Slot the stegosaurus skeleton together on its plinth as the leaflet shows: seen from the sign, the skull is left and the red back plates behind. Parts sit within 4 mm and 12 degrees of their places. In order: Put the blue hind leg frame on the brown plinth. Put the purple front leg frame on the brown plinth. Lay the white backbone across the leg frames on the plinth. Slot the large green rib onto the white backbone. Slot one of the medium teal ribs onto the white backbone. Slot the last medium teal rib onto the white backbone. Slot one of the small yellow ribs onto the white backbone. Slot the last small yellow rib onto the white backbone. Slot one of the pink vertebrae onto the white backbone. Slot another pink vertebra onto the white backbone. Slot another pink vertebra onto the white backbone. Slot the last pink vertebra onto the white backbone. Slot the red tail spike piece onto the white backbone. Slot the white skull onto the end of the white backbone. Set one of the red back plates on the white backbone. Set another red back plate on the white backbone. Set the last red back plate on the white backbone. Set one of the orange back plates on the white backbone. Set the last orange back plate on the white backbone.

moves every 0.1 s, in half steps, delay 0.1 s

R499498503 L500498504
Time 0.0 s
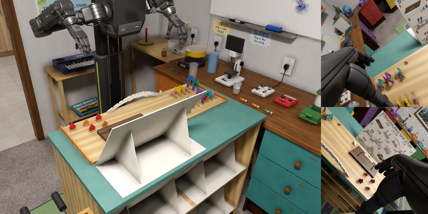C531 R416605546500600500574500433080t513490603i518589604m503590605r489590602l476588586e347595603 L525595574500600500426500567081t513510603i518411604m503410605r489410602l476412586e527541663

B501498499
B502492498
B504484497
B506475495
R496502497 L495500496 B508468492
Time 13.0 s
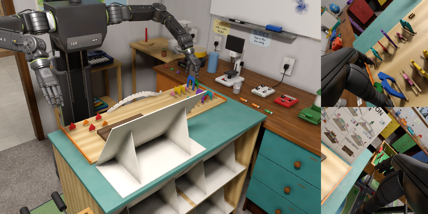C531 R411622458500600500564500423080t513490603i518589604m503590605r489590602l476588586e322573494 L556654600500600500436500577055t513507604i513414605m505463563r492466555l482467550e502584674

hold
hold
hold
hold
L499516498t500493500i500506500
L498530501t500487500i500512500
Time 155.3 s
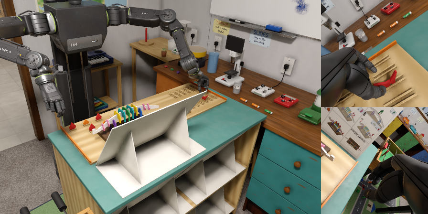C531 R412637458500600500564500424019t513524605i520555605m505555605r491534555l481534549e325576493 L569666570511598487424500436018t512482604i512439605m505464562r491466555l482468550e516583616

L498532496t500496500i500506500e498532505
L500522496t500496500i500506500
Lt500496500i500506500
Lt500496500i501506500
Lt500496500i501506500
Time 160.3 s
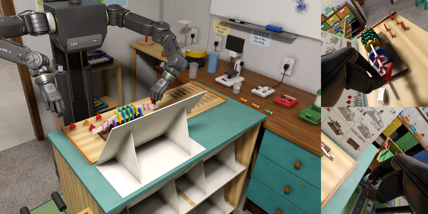C531 R412637458500600500564500424019t513524605i520555605m505555605r491534555l481534549e325575492 L503652514489599512570499571000t513470604i514456606m505464557r491465550l482466546e507594591

L500504496501502502500
L501506497494506510500
L502508499490512519500
L502508499486514521500t500495499i501506498
L502510499490512519500
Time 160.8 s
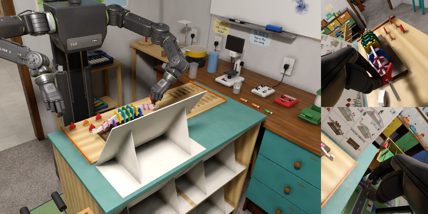C531 R412637458500600500564500424019t513524605i520555605m505555605r491534555l481534549e325575492 L503652514484598510573505569000t513470604i514456606m505464557r491465550l482466546e506595591

L501512497
L501514497498504505500
L500514496
L500516496
L501516497
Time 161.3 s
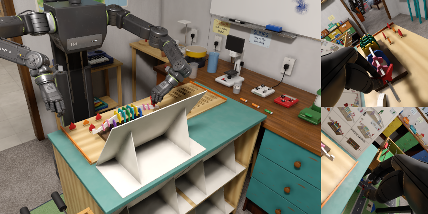C531 R412637458500600500564500424019t513524605i520555605m505555605r491534555l481534549e325575492 L503654514477597507575513565000t513470605i514456606m505464557r491465550l482466546e503599588

L501518497
L501516497
L501516497
L500514496
L498514496
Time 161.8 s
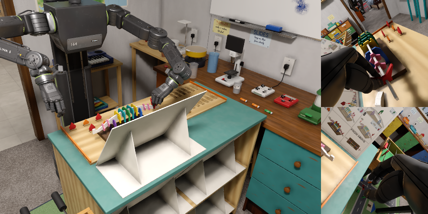C531 R412637458500600500564500424019t513524605i520555605m505555605r491534555l481534549e325575492 L503657514477597507575513565000t513470605i514456606m505464557r491465550l482466546e502601587

hold
L501508497
hold
hold
hold
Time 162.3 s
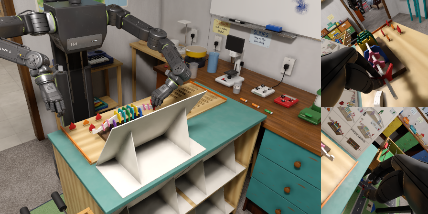C531 R412637458500600500564500424019t513524605i520555605m505555605r491534555l481534549e325575492 L503659514478597507575513565000t513470605i514456606m505464557r491465550l482466546e502602587

Lt501496499i501504499
L501500497t500499500i500501500
Lt500501500i500499500
Lt500501500
Lt500502500i500498500
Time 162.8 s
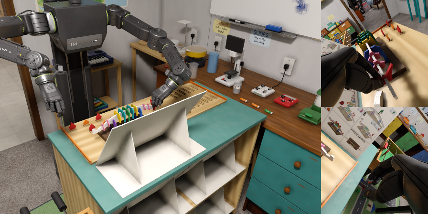C531 R412637458500600500564500424019t513524605i520555605m505555605r491534555l481534549e325575492 L503658514478597507575513565000t513472605i514456606m505464557r491465550l482466546e502602587

L499498498t500502500i499496500
L501480497501498502500t500505500i498490500m500500501r500500501l500500501e512484514
L502460495501492502500t500510499i498481498m500500503r500500502l500501502e521474523
L505450493504476503500t500514499i499481498m500500504l501501502e532468537
L509454491506460503500t500513500i500484500m500500502r500500502l501501502e536470549
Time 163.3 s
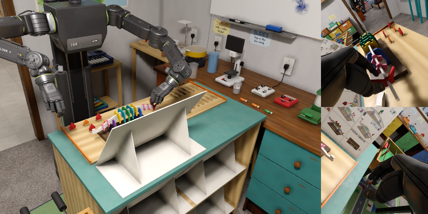C531 R412637458500600500564500424019t513524605i520555605m505555605r491534555l481534549e325576493 L503653513477597507572512568017t513482604i512441604m505464560r491465552l482467548e505598589

L512466489507448505500t500507500i500492501m500500502e534474554
L515478485508440507500r500500502l500500501
L515490485509434509500l500500501
L515500485509432509500
L515508485509432509500r500501501
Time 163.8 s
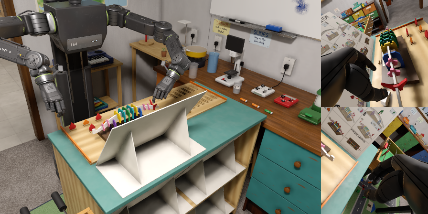C531 R412637458500600500564500424019t513524605i520555605m505555605r491534555l481534549e325576493 L506649511471596502538509592028t513489604i513433605m505464562r491465554l482467550e510594599

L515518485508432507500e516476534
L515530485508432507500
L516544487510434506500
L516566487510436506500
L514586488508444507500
